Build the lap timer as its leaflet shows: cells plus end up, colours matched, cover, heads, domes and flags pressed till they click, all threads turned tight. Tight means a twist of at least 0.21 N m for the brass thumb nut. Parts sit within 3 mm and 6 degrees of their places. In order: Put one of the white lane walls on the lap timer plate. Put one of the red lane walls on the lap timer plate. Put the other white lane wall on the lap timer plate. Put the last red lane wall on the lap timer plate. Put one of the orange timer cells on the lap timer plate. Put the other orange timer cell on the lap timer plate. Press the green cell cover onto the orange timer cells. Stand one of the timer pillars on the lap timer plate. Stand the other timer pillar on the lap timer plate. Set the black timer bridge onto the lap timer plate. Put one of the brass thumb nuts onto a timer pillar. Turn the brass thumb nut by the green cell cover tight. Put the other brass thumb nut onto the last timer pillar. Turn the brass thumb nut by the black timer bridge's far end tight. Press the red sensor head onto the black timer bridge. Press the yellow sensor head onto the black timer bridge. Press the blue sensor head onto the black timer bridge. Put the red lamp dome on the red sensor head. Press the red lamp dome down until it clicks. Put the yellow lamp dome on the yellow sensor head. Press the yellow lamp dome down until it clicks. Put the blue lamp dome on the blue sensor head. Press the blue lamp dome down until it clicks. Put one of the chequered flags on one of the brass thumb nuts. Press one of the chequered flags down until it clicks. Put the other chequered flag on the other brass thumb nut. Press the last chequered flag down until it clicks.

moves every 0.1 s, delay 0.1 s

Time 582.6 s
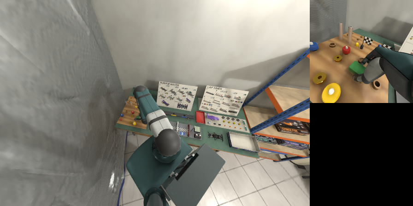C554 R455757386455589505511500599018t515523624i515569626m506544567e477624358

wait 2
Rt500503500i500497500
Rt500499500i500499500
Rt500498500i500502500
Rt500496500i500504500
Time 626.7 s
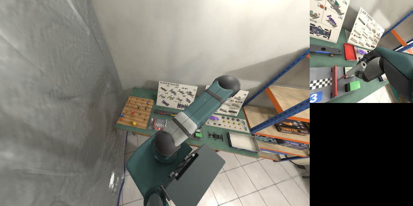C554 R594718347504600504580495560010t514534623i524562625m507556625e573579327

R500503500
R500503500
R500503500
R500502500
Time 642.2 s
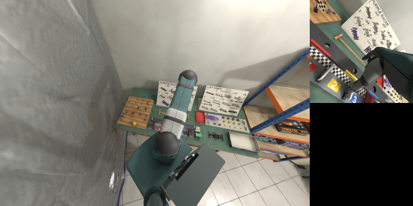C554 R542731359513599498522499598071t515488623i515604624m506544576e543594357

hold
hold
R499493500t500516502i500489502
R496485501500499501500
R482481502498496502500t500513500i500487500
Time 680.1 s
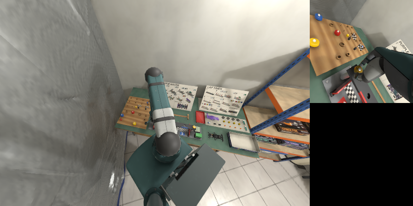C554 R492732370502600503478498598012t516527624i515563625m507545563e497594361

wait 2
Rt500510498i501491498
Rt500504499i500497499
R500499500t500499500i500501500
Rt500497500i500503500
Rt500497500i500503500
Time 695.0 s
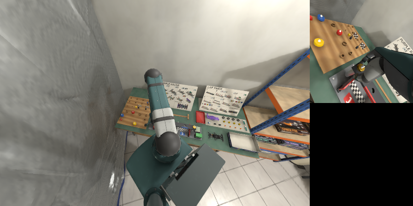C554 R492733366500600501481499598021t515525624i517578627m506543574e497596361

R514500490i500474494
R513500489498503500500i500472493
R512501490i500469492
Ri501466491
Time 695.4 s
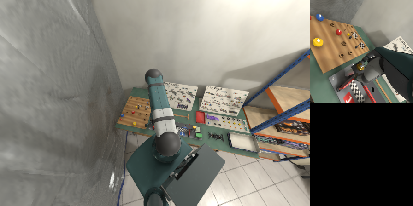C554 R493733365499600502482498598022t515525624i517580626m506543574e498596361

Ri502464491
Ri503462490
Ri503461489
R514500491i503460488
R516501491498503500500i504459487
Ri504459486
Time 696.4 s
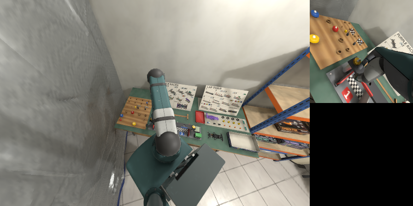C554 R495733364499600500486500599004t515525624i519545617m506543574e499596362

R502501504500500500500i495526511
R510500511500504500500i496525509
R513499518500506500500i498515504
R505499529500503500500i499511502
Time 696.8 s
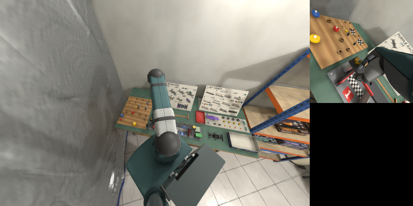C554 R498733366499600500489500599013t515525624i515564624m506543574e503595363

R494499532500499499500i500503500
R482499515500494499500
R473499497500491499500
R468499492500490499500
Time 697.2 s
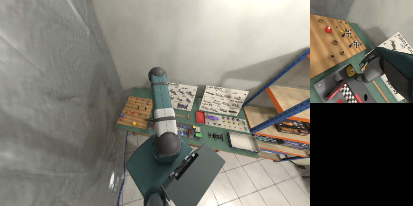C554 R495733375500600500486500599016t513525624i515569625m506543574e501593362

R470500491500491500500t512501501
R483501480501495500500t520506502
R499502472t522512500
R517501481500504500500t506504499
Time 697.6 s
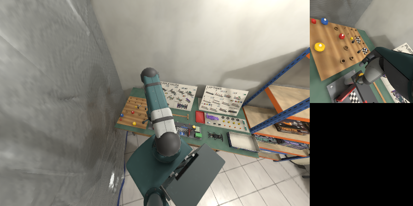C554 R485733370501600500474500596019t512522625i515569625m506543574e492594361

R524500496500507501500t499500500
R515500501500505500500
hold
R509501502499502500500i496498500
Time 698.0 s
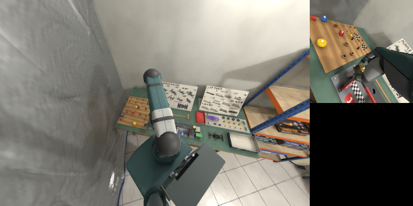C554 R491733365501600501479499598017t516525624i519571626m506543574e496595362

hold
Ri495496499
R509500501500502500500
R512500501500504501500i495495499
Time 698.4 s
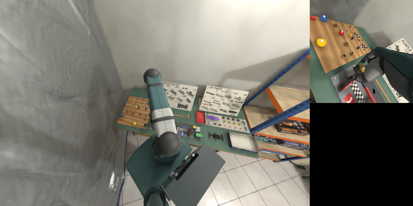C554 R491733366501600500479500598018t516525624i519572626m506543574e496595362

R515500501500505501500i494495499
R515500501i494494499
R515501501499503500500i493493498
hold
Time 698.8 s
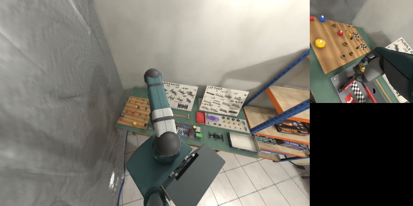C554 R492733366500600501481499598018t516524624i519572626m506543574e498595362

Ri493492498
R516500501i493492498
R518500503499505500500i493492498
R519501504i493491497
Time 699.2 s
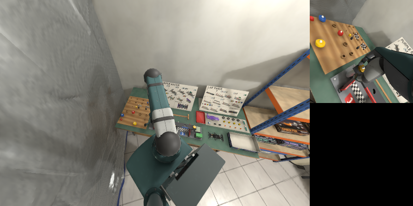C554 R492733366500600500481499598017t516524624i518571626m506543574e498595362

hold
R520500501500504500500i492493498
R520500501
hold
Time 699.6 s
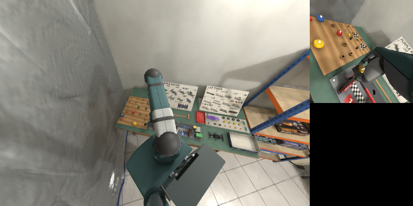C554 R493733367500600501482499598018t516524624i515573626m506543574e499595362

Ri496486497
R501500499499501500500i497486497
R487500506499497500500
R480500510500494500500i497486496
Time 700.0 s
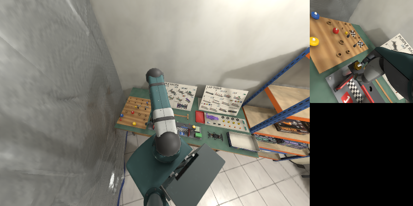C554 R493733368499600500484500599018t516524624i514572626m506543574e499595362

R479500505500494500500i497487496
R483500496500495500500i497497498
R493500486500497500500i498506501
R506500483500500500500i499508502
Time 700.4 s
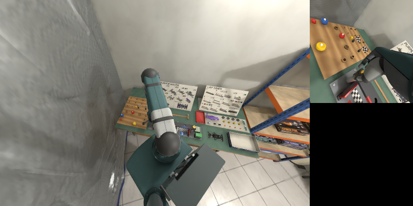C554 R486733369499600500476500597012t516525624i516561623m506543574e493594361

R518500492500505500500
R521500500500507500500i500503501
R514500501i499501500
Ri498496499
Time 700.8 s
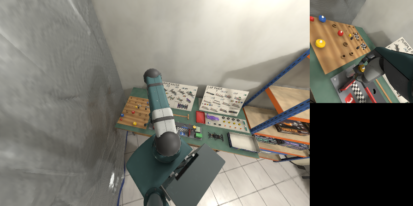C554 R492733366499600501481499598019t516525624i518574626m506543574e497595362

Ri497494499
Ri496493499
R510501500i496492498
R513501499499503500500i496491498
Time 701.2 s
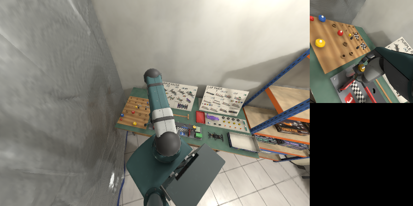C554 R492733366500600501481499598019t516525624i519574626m506543574e497595362

R514500498i495489498
R513500498i495488498
Ri494486497
Ri494484497
R513501498500503500500i494483496
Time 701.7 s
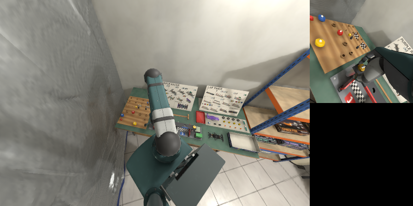C554 R492733365500600500481500598020t516525624i519576626m506543574e498595362

Ri495482496
Ri496482496
R516500498i496481496
R518500498499504500500i496480495
R520500498499505500500i496479495
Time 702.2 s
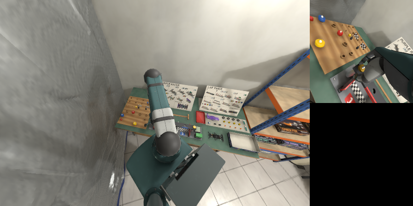C554 R492733366500600501481499598019t516525624i518574626m506543574e498596362

Ri496478494
Ri496478494
Ri496477494
R520500497
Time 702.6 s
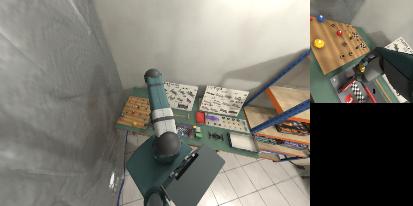C554 R493733366499600501482498598019t516525624i518573626m506543574e499596362

Ri497476493
Ri497476493
R521500498498505500500i497476493
Ri497475493
hold
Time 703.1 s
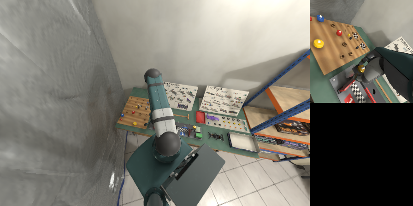C554 R493733366499600501482499598017t516524624i518571626m506543574e499595362

Ri498476492
hold
R520500497499504500500i498476492
R517499502499503500500
R514496506499502500500
R512490508499502500500
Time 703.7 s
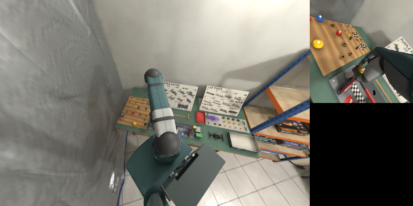C554 R492733367499600501482499598015t516525624i517567625m506543574e498595361

R511484506499502500500i500482494
R506483502i499487495
R501485500i496499499
R500492500i495507502
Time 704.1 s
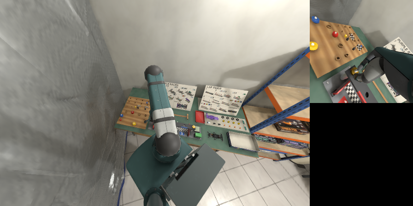C554 R491727370499600500483500598007t516525624i517551620m506543574e497588360

R501498501500500500500i496516505
Ri498514504
R500500500i499510502
R501500500i500506501
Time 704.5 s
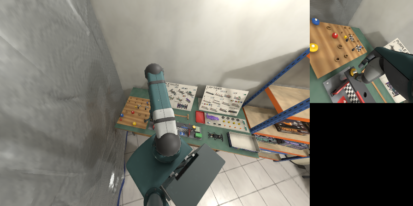C554 R492725370499600500483500598014t516525624i515564625m506543574e497586359

Rt499493502i500511502m499501508
Rt499481502i501521502m499507527
Rt500471500i504529499m498533545
Rt500471497i508525497m501557540
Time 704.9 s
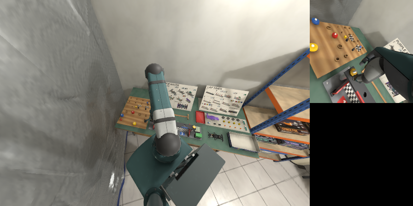C554 R492725370500600500483500599030t515517626i515580628m505544586e498586359

Ri506515497m502547522
Rm501529503
Rm500513499
hold
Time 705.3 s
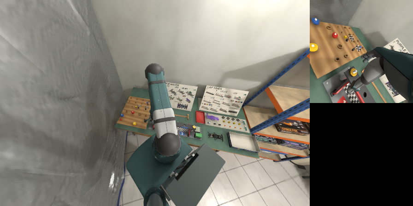C554 R492725370500600500483500599096t515489623i523605624m507599626e498586359

R499497500t500509501i501488501m500489500
R498489501t500511501i500486501m500488500
R490486505500498500500t500514501i500488500m500489500
R473493515500493500500t500512500i500489500m500488500
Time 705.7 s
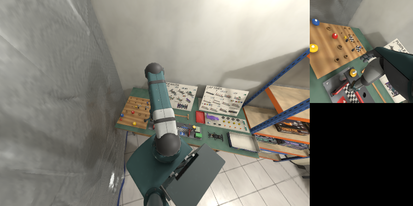C554 R492723371499600500483500599084t515496624i524594626m506595626e498584358

R457504525500489500500t500512500i500488500m500488500
R448513530500488499500t500512500i500489500m500488500
R445518532500488499500t500504500i500500499m500499500
R444520532501489500500i500498500m500498500
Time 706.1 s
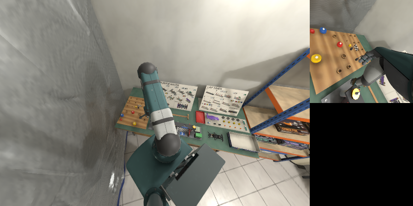C554 R473725382500600500467500594052t515512624i524579626m506580626e485586355

R443521531501490500500t500503500i500497500m500497500
R443520531500490500500i500496500
R445522530501491500500t500501500i500499500m500499500
R451525526501493500500t500505500i500497500m500497499
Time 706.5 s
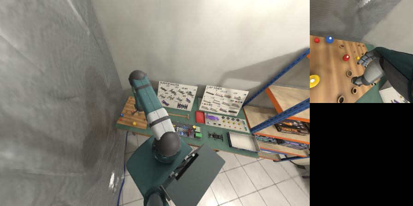C554 R452733395501600500454501589048t515514624i524578625m506578626e476594354

R463527520501495500500t500501500i500499500m500499500
R480524510t500501500i500501500m501500500
R493518503i500501500m500501500
R499509500
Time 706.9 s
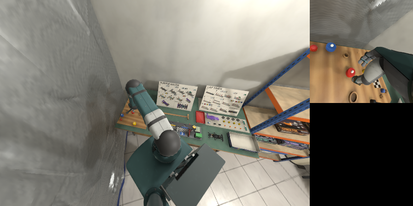C554 R436744403502600501447500585045t515516625i524577625m506577625e469609354

hold
R500500499500500500500
hold
R500500500
hold
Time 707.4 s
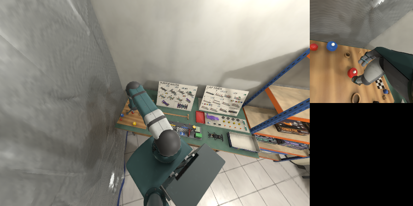C554 R435747403501600501447500585046t515516625i524577625m506577625e469611354

hold
R501505500
R501510501
R500515501
R500518500
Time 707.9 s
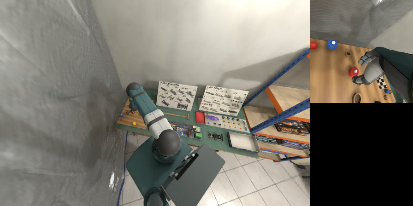C554 R436749404502600501447500585046t515516625i524577625m506577625e469613354

R500515500
R500510500
R500505500
hold
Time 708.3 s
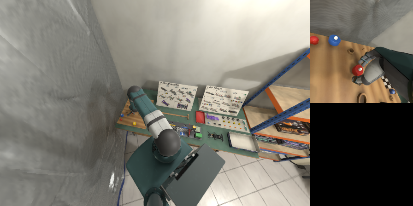C554 R436755404502600501447500585046t515516625i524577625m506577625e469620354

R500500500
hold
Rt500505500i500495500m500495500
hold
Rt500505500i500495500m500495500
Rt500505500i500495500m500495500
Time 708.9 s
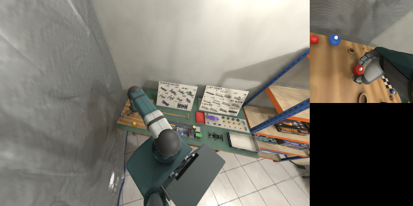C554 R436756404501600501447500585037t515520625i524573625m506573625e469620354

Rt500504500i500495500m500495500
Rt500505500i500495500m500495500
Rt500500499i501500500m500495500
Rt500506498i500498499m500498499
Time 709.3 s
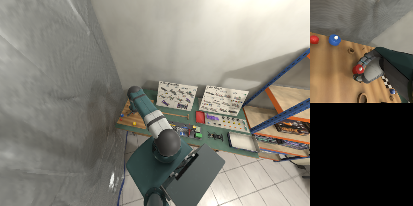C554 R436756404501600501447500585029t515523625i524568626m506568625e469620354

Rt501518496i499492498m500494497
Rt502523494i498490497m500492496
R500499500m500491497
R500493500i499489497
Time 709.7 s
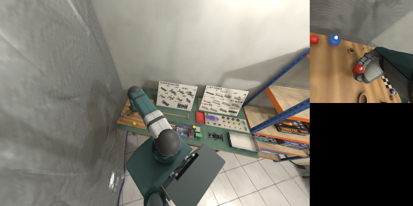C554 R436756404502600501447500585026t515526624i524568625m506567625e469620354

R500484500m499490497
R500471500
R502460499
R512454494500501500500t502522494i498489497m500490496
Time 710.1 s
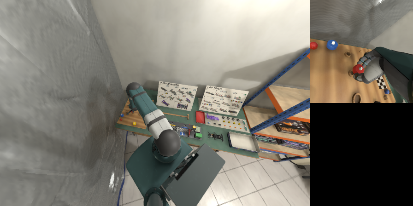C554 R436746404501600501447500585026t515526624i525568625m506566625e469613354

R525454488500503500500t503524492i498487496m500489495
R541467481499505500500t503527491i497486496m500488495
R552481475499507500500t503528490i497485496m500487495
R556489473499509500500
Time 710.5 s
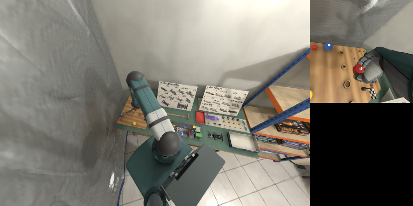C554 R449729397501600502452499588026t515526624i524568625m506566625e474593353

R557491473499510500500
R559491473499510499500
R559490473499511499500
R558490473500512500500
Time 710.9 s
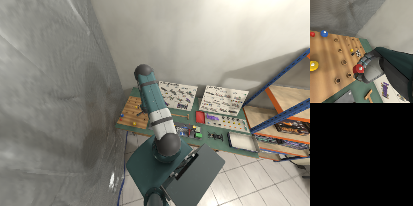C554 R473725385501600501466500594025t515526624i524568625m506566625e485585355

R558491473500513500500
R559491473499515499500
R559492473499516499500
R553498476500515499500
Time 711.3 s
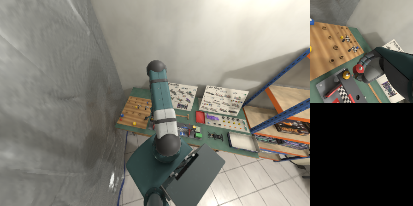C554 R498720373501600500487500599025t515526624i523568625m506566625e501581357

R545506479500514499500
R529513487499509499500
R513516495
R504510499500501499500t502525492i499486496m500488495
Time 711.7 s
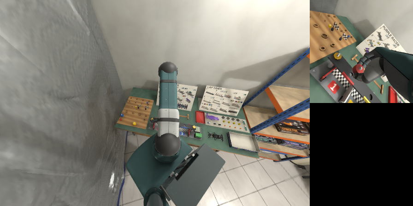C554 R512723366501600500503500600025t515526624i523568625m506566625e515584360

Rt501519495i499489497m500491497
hold
R501500500
Rt502520494
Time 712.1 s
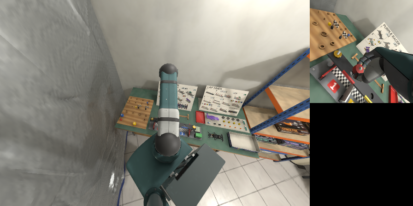C554 R513725366502600500503500600026t515526624i524568625m506566625e516587361

hold
hold
R500505499500501500500
R501510499500501501500
R501512500501502501500
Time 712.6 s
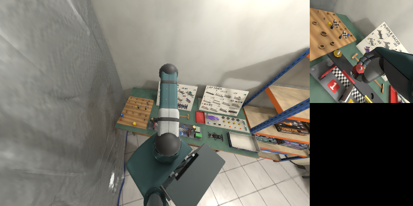C554 R513726366502600500503500600026t515526624i524568625m506567625e517588361

R501512500
R500510500
R500508500
hold
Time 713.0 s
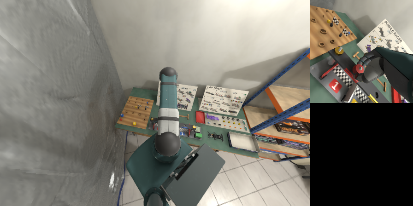C554 R514731365501600501505499600026t515526624i524568625m506567625e517594363

hold
hold
R500503500t502522494i498488497m500490496
R500507500t503524492i498487496m499489495
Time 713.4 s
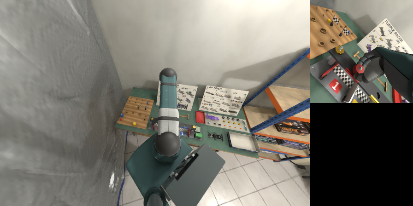C554 R514732366501600501505499600026t515526624i524568625m506567625e517595363

R500509500
R500510500t503526491i498486496m500489496
Rt504530490i498485496m500488496
R500507500t504533487i498484495m500486494
